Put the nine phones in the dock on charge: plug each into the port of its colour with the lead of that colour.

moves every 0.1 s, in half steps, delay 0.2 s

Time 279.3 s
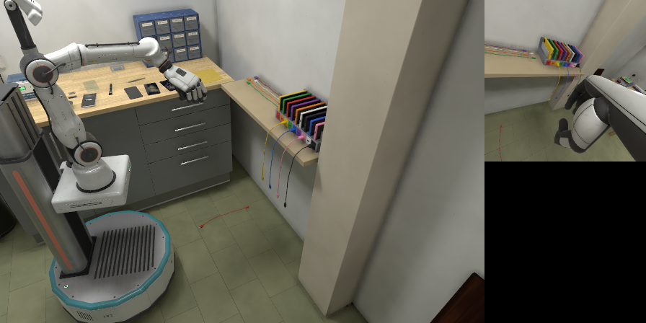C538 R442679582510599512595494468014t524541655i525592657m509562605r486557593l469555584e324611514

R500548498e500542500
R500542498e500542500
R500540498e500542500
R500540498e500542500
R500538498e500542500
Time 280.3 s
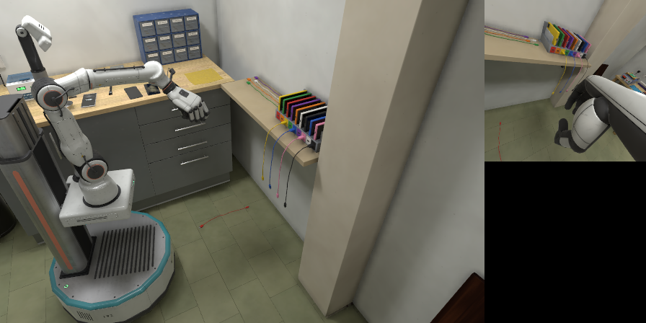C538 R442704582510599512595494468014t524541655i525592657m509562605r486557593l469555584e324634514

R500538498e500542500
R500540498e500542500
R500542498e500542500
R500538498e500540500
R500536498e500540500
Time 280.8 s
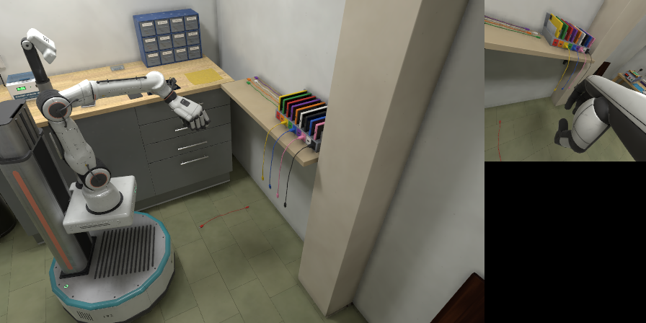C538 R442715582510599512595494468014t524541655i525592657m509562605r486557593l469555584e324645514

R500538498e500540500
R500538500e500540500
R500542500e500542500
R500542498e500544500
R500542498e500544500
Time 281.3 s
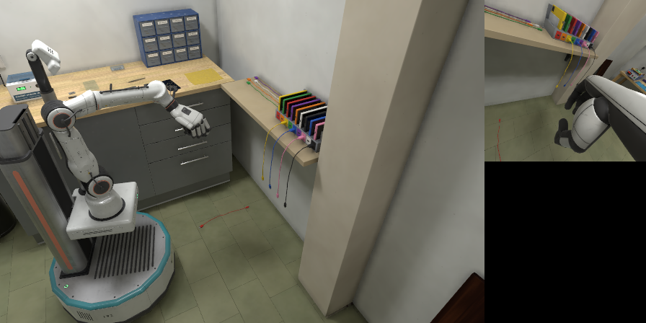C538 R442726582510599513595494468014t524541655i525592657m509562605r486557593l469555584e324656514

R498542498e500542500
R498540500e500542500
R500540500e500542500
R500540498e500542500
R500542498e500542500
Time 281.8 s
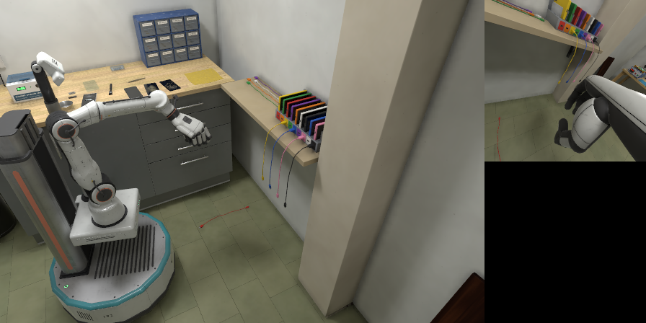C538 R442737582510599512595494468014t524541655i525592657m509562605r486557593l469555584e324668514

R500542498e500542500
R500540498e500542500
R500538498e500542500
R500540500e500542500
R500542500e500542500
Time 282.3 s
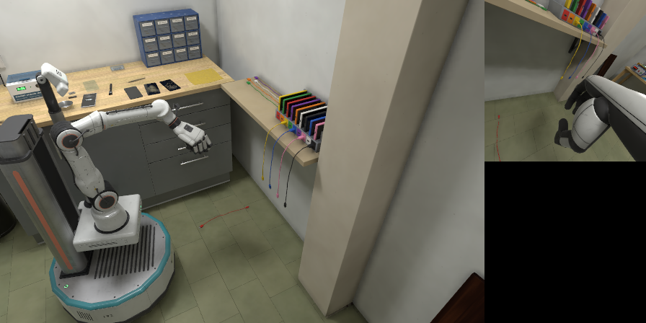C538 R442749582510599512595494468014t524541655i525592657m509562605r486557593l469555584e324679514

R500542498e500542500
R500540498e500542500
R500536498e500542500
R498532500e500542500
R498524500e500536500
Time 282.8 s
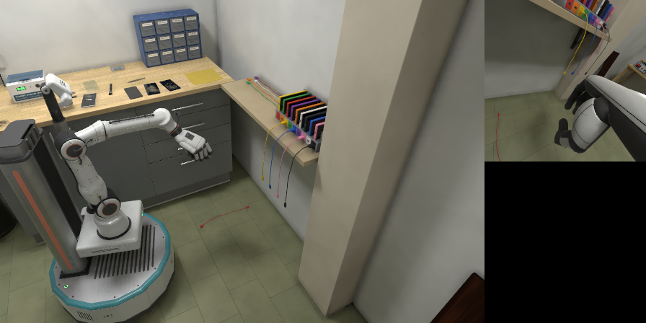C538 R442760582510599512595494468014t524541655i525592657m509562605r486557593l469555584e324691514

R500518498e500524500
R500512498e500514500
hold
hold
hold
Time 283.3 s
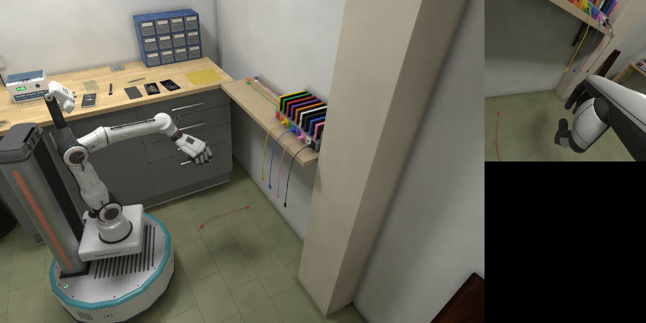C538 R442765582510599513595494468014t524541655i525592657m509562605r486557593l469555584e324699514

hold
R503524508491488509500
R505548518482476520500
R506562522478472524500
R504558522480470522500
R504556520484470521500
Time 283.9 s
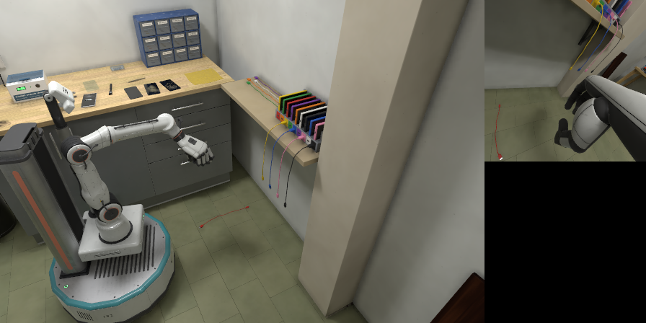C538 R442771583503600506597499477014t524541655i525592657m509562605r486557593l469555584e328698517

R501556518484470521500
R501556516486468521500
R501556516488468521500
R503556516490468521500
R503554514490468521500
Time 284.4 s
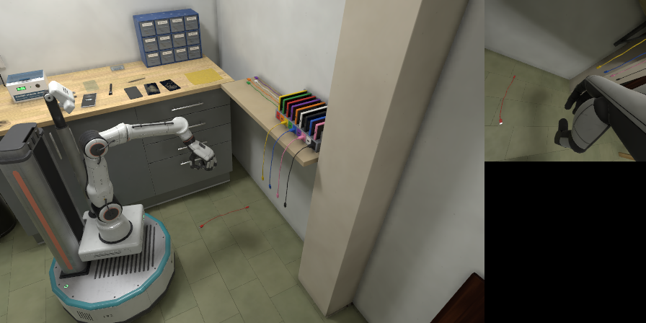C538 R442786588483597485598518504014t524541655i525592657m509562605r486557593l469555584e341699528

R501556514492468521500
R501556514493468519500
R501556512493468519500
R501556512496468520500
R501558512498466520500
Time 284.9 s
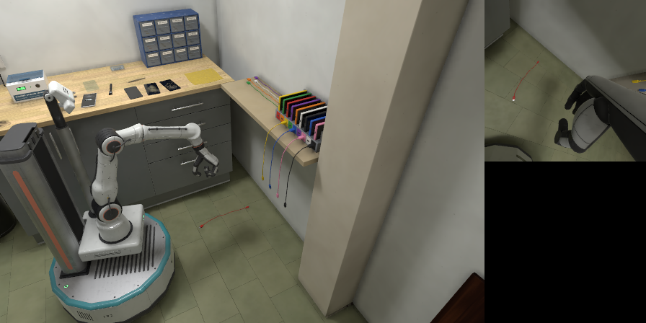C538 R442801591471590467587539530014t524541655i525592657m509562605r486557593l469555584e354702537

R501558510498466520500
R501556510499466518500
R501558510501468518500
R501558510503468518500
R501560510505468518500
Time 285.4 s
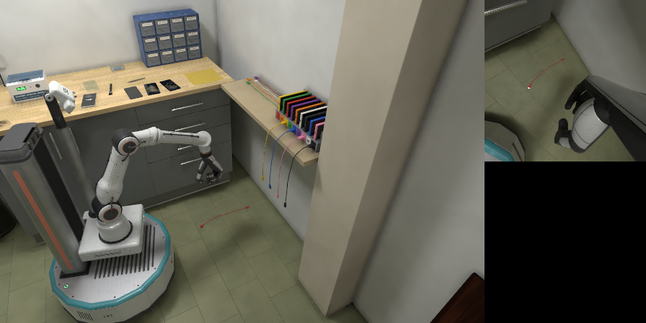C538 R442817594468582453565556552014t524541655i525592657m509562605r486557593l469555584e367709546

R499560508505468518500
R499562508505468518500
R501560508509468515500
R499562508509468515500
R498564506511468515500
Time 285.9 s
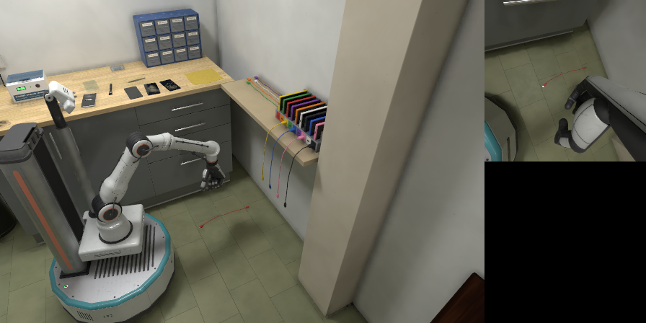C538 R442834596470577444534564569014t524541655i525592657m509562605r486557593l469555584e379719553

R499566508511468515500
R498564506513470515500
R497566508515470513500
R495568506517470513500
R495570506517470513500
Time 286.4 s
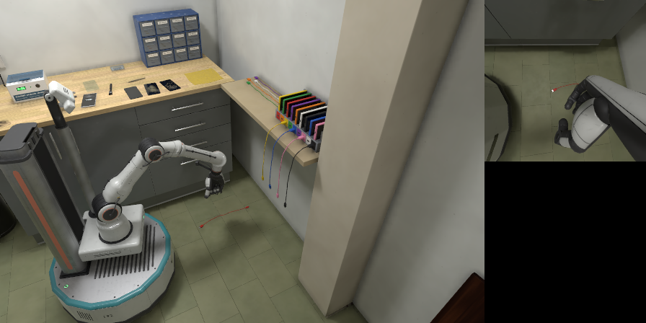C538 R442851599475578442501560580014t524541655i525592657m509562605r486557593l469555584e390730558

R495568506517472513500
R493570509519472512500
R493572509521472510500
R493572507521472508500
R491570507523472508500
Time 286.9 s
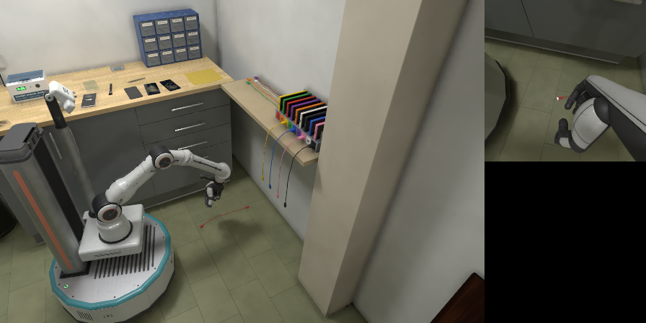C538 R441871601480583448470546584014t524541655i525592657m509562605r486557593l469555584e398744562

R489570507523474508500
R487572507525476506500
R485572507525476506500
R485572507527476506500
R483572507526476504500
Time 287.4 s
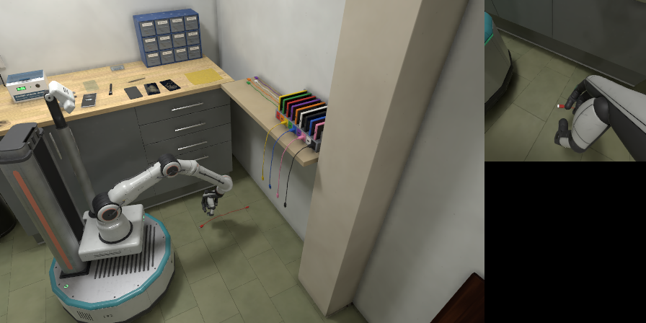C538 R438891604485591461446525580014t524541655i525592657m509562605r486557593l469555584e405759564

R483572507526478504500
R483570509528480502500
R479572508528480502500
R481564508526482500500
R486540503518490501500
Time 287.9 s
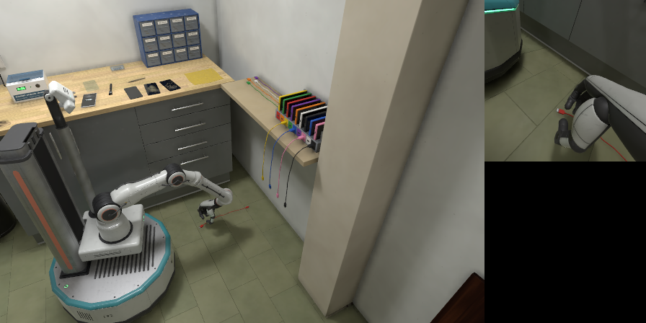C538 R434912608486597480428504569014t524541655i525592657m509562605r486557593l469555584e409776564

hold
hold
hold
hold
R500498500
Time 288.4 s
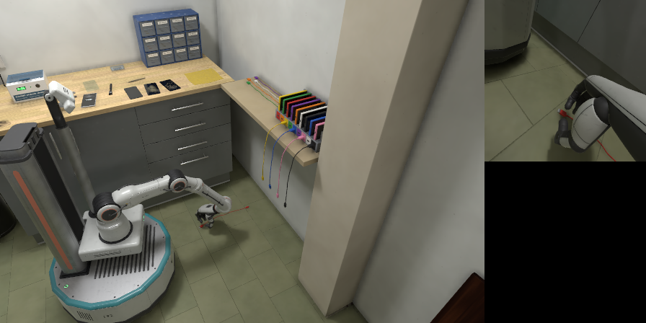C538 R431921609486599492422495563014t524541655i525592657m509562605r486557593l469555584e410783564

R500498502
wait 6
R498504504
R495512508
R491520513
R489526517
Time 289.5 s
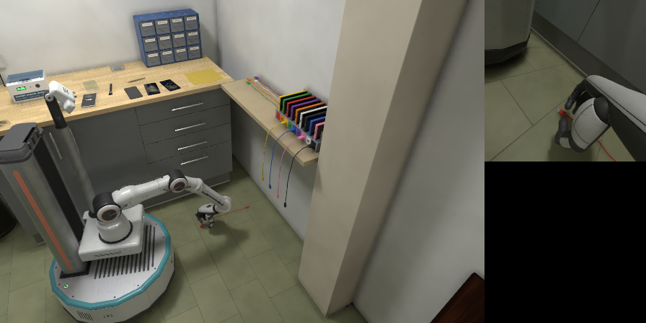C538 R431921610487599492423495563014t524541655i525592657m509562605r486557593l469555584e410784564

R488528519500502498500
R487528517
R489522515
R493516511
R497506506
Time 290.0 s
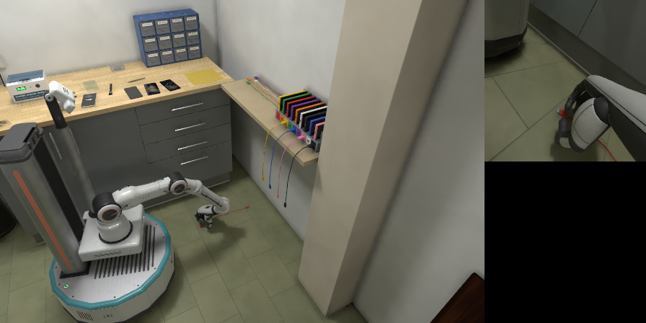C538 R428929614487599491423495564014t524541655i525592657m509562605r486557593l469555584e408790567

hold
hold
hold
R500500500
R498504502
R496506504
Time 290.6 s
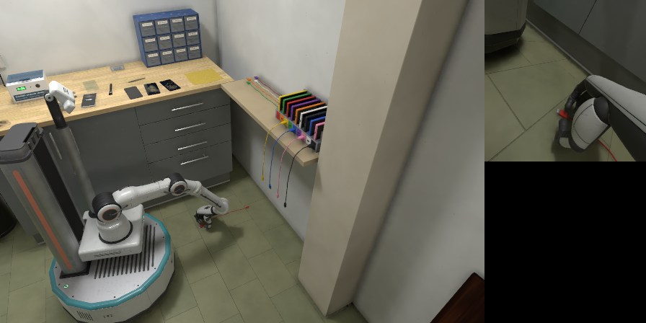C538 R427931616487599492423495564014t524541655i525592657m509562605r486557593l469555584e408792567

R497508506
R498506506
R498506506
R498506506
R497508506
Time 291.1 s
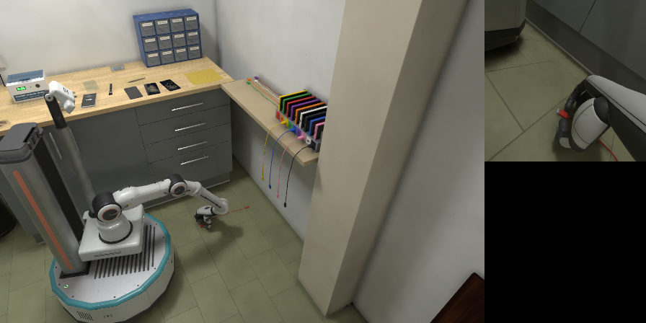C538 R426933617487599492423495564014t524541655i525592657m509562605r486557593l469555584e407795568

R497508506
R498508504
R498506504
R497506506
R497508506
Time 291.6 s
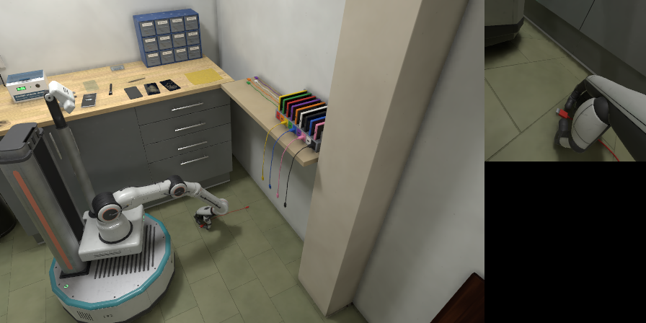C538 R426936619487599491423495564014t524541655i525592657m509562605r486557593l469555584e407798569

R497508506
R500496498
R500496496t498501501
hold
hold
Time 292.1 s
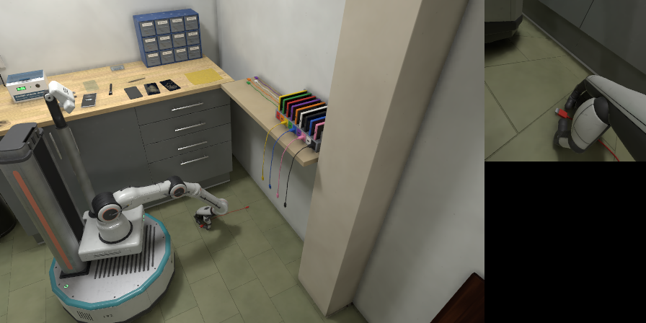C538 R426937619487599491423496564014t525541654i525592657m509562605r486557593l469555584e406799569

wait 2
R498496500500502502500
Rt500503499i500497499m500500499r500500499l501500499
R500496498t501506498i501494498m500500496r500500496l501501497
Rm500500495l501501496
R500496500t500502501i500497501m500500502r500500502l500500501
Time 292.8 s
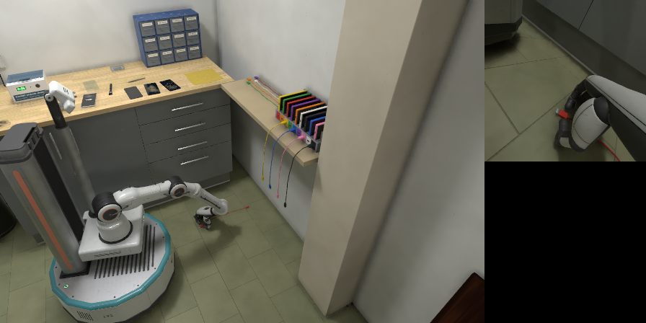C538 R425936619486599492424495564013t524542655i525591656m509562605r486557593l470555584e406799569

Rt500501502i500497502
Ri500497501
Rt500503500i501495500r500500501
Rt500504500i501495500
Rt500505500i501495500
